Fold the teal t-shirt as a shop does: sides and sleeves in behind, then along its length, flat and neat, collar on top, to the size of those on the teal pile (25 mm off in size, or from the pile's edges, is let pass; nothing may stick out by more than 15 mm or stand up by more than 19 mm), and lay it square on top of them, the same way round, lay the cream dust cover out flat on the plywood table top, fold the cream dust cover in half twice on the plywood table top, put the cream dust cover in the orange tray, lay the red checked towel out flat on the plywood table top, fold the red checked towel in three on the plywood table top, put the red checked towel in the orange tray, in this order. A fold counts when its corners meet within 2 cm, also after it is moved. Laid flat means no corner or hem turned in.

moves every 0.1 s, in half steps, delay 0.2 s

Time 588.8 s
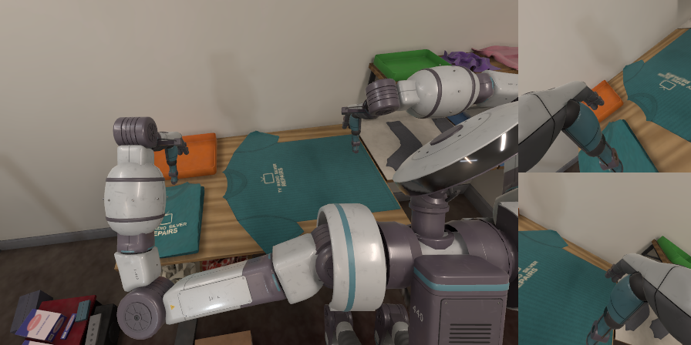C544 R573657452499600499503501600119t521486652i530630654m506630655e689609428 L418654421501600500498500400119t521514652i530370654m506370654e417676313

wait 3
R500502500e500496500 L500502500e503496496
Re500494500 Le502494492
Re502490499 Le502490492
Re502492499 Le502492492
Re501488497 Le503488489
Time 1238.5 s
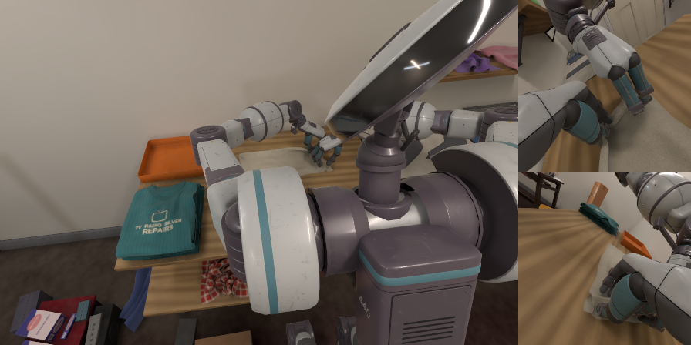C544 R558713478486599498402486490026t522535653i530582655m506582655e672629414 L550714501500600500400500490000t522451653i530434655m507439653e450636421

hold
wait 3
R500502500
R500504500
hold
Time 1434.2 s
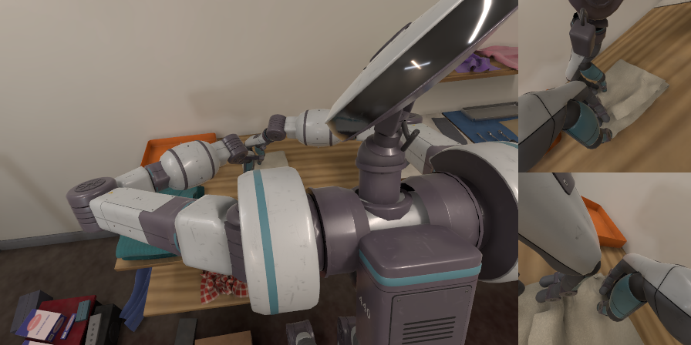C544 R480715489500600500423500564014t521541653i530576654m506575654e609643437 L473710458499599489492489401014t521459653i530425654m506425654e385631362

hold
Ri500500501
hold
hold
L500506500
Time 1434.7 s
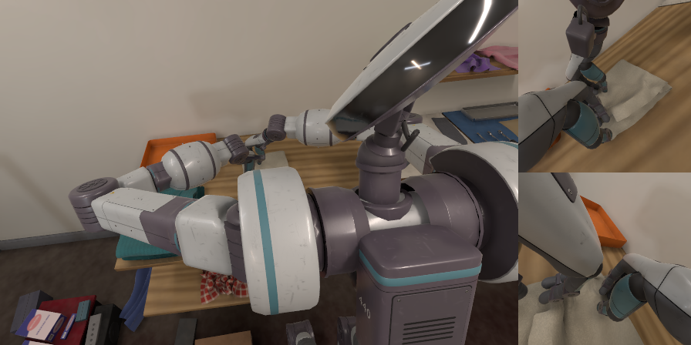C544 R480714489500600500423500564014t521541653i530575655m506575655e609643437 L473710458499599489493489401014t521459653i530425654m506425654e385631362

Rm500501500 L502512499
Ri500502500 L503514498
L503514498501500502500
L501514497
L503514496
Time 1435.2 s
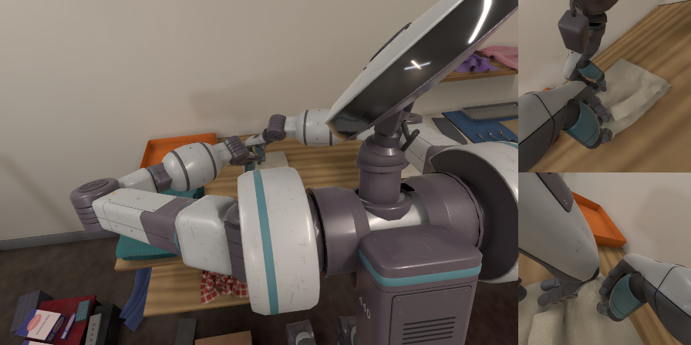C544 R480715489500600500423500564014t521541653i530575655m506575654e609643437 L474712458499599489493489401014t521459653i530425654m506425654e386633363

Rm499502500
L500504500
hold
Rm500501501
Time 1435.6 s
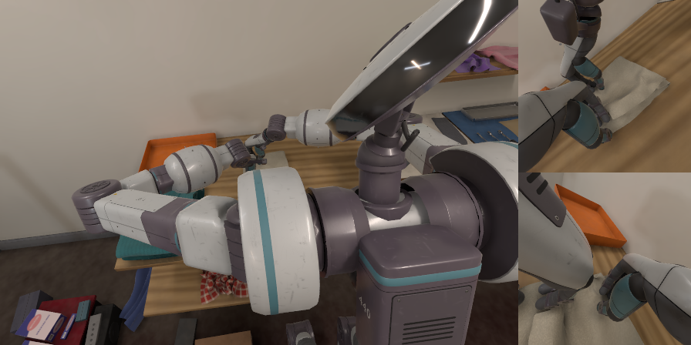C544 R480715489500600500423500564014t521541653i530575655m505576654e609643437 L474714457499599490493490401014t521459653i530425654m506425654e386634362

hold
L500502500
L500504500
hold
Rm501500501
hold
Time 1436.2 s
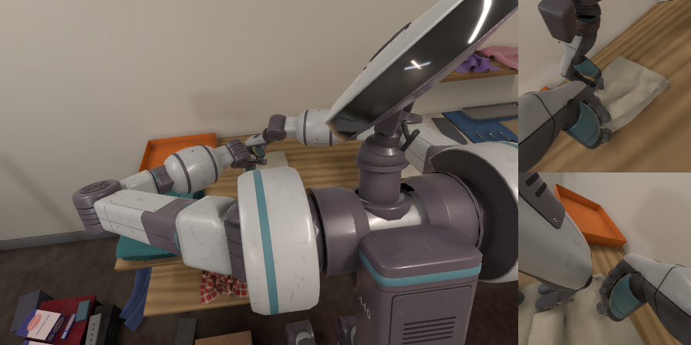C544 R480715489500600500423500564014t521541653i530575655m506575655e609643437 L474714457499599490493490401014t521459653i530425654m506425654e386634362

L500502500
L500504500
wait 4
Rm499501500
L499504498
L497504495
L496504493
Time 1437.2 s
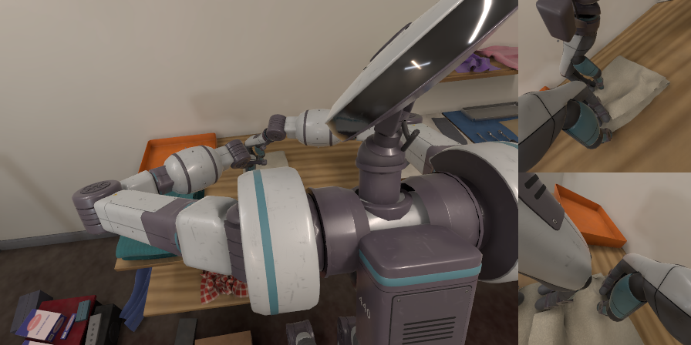C544 R480715489500600500423500564014t521541653i530575655m506575655e609643437 L474715457499599490493490401014t521459653i530425654m506425654e386634362

Rm500502500 L497502495
L497502495
L497504495i500500501
L497504495
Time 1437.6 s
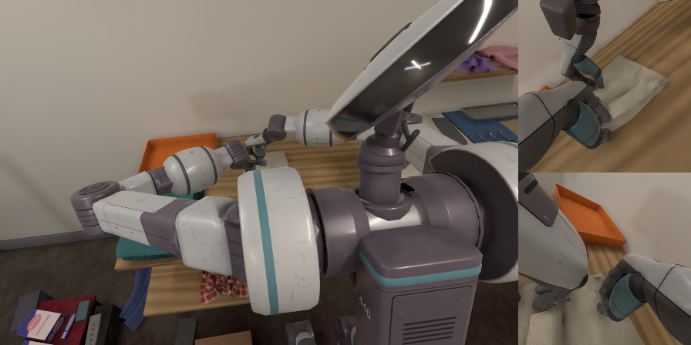C544 R480715489500600500423500564014t521541653i530575655m506576654e609643437 L474715456499599490493490401014t521459653i530425654m506425654e386634361

Rm500501501 L497502495
L496504493
L496504493
L497504495i500501499
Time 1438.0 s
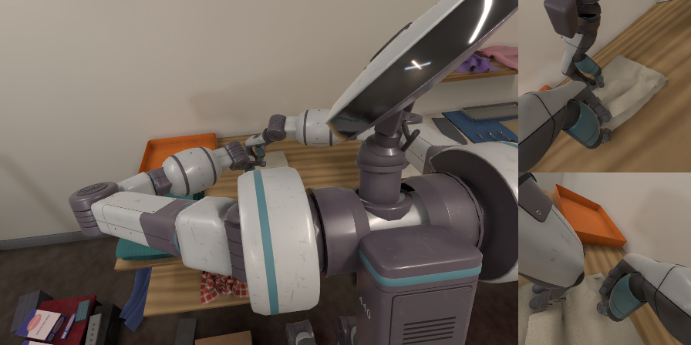C544 R480715489500600500423500564014t521541653i530575655m506576654e609643437 L473714455499599490493490401014t521459653i530424655m506425654e385633360

L497502495
Rm500500501 L497502495
Ri501501500 L497502495
hold
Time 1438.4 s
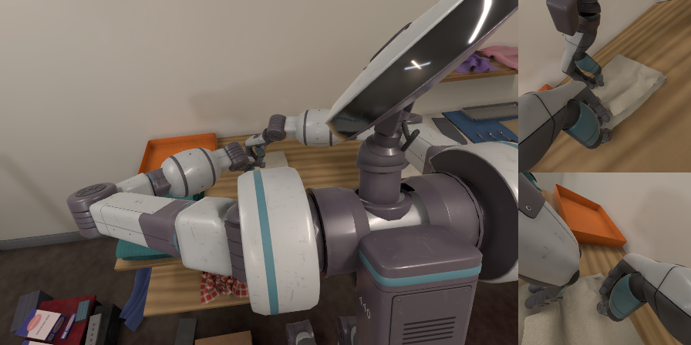C544 R480715489500600500423500564014t521541653i530575655m506575655e609643437 L473714453499599490493490401014t521459653i530425655m506425654e384633359

hold
Rm501501500
hold
L500498500
Ri499501501 L500496500
Rm499501500 L500490500
L499482503
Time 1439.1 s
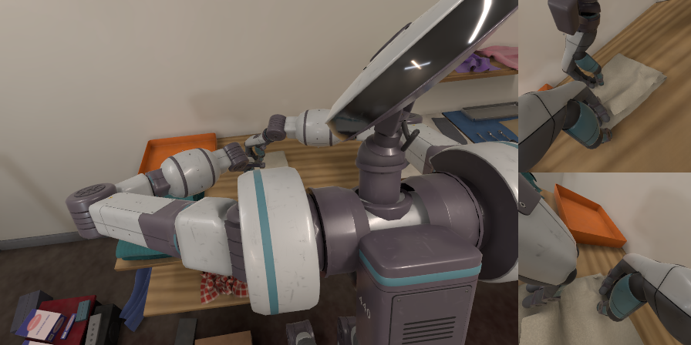C544 R480715489500600500423500564014t522541653i530575654m507575654e609643437 L473714453499599490493490401014t521459653i530425655m506425654e384633359

L499476503502502499500
Rm500501500 L500474500502506499500
L500474500503514498500
L497474502507524496500
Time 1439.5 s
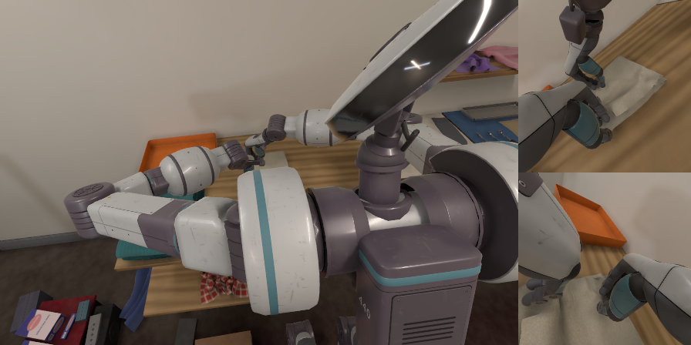C544 R480715489500600500423500563014t522541653i529575655m506575654e609643437 L472710453499600490492490401014t521459653i530425655m506425654e383631358

L492478502509528495500
L488480502509530495500
Ri501502500 L487480505509530495500
L483480507507530496500
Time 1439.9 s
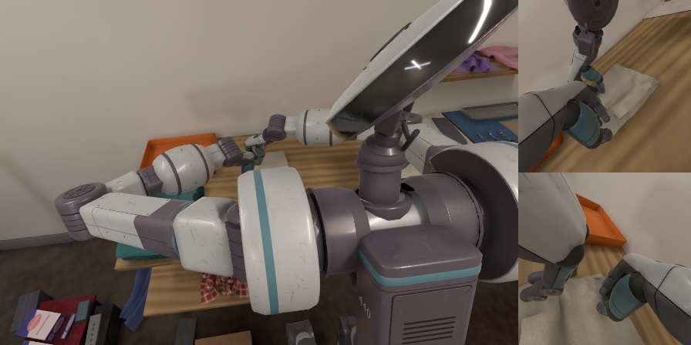C544 R480715489500600500423500563014t522541653i529575655m506576654e609643437 L472705453500600495476495403014t521459653i530425655m506425654e381627353

L483482507507530496500
Rm500501501 L479484507507530496500
L475486509508530493500
Rm500500501 L474486510508530493500e490476483
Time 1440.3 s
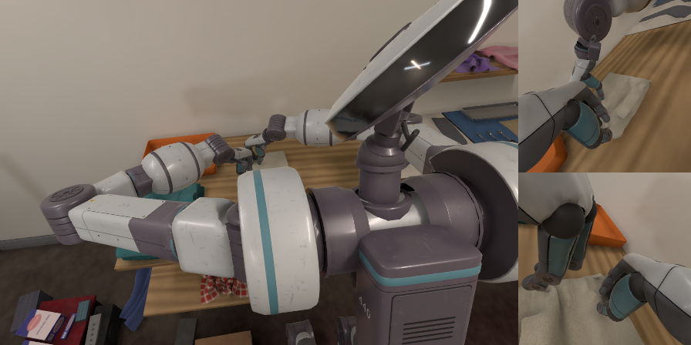C544 R480715489500600500423500564014t522541653i530575654m506576654e609643437 L469701455501600501455501411014t521459653i530425655m506425654e378623349

L472488511509528495500
Ri500501500 L476490511507526496500
L478494510505520497500
L483496507503516498500
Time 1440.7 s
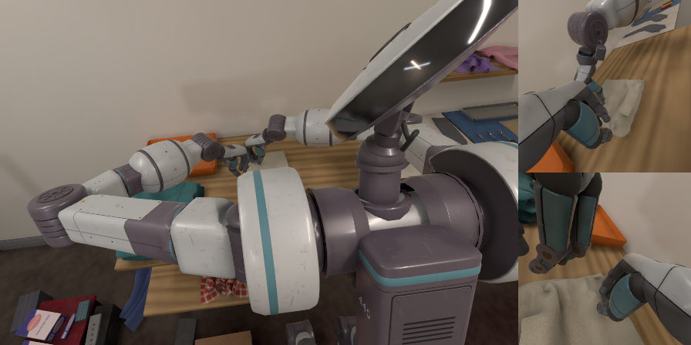C544 R480715489500600500423500564014t522541653i530575654m506575655e609643437 L464698457505600506438508422014t521459653i530425655m506425654e377619346

L489500504502510499500
hold
Ri499501501m499501500
hold
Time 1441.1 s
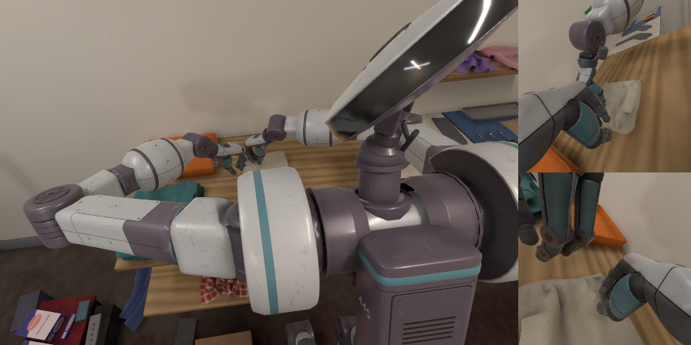C544 R480715489500600500423500564014t522541653i530575654m506575655e609643437 L461698458507599507431510429014t521459653i530425655m506425654e377619345

hold
hold
L500502500500496500500
Rm501501500 L503504501498490501500
Ri501501500 L506506499495484503500
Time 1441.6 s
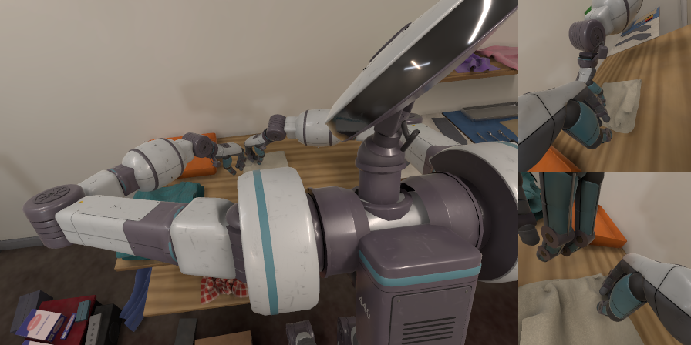C544 R480715489500600500423500563014t522541653i529575655m505575654e609643437 L461698458507599507431510428014t521459653i530425655m506425654e377619345

L510508497493480504500
L510512494493474504500
Ri500501501m500501501 L510514494491470505500
Ri500501501 L510516497491470505500
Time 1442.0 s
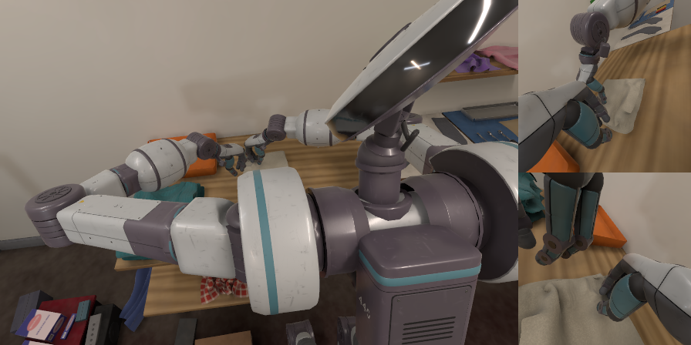C544 R480715489500600500423500563014t522541653i530575654m506575654e609643437 L462699457504600504442506419014t521459653i530425655m506425654e377620346

L511516499491470505500
L512518498491470505500e507508521
L512518498491468505500
L511518499492468507500
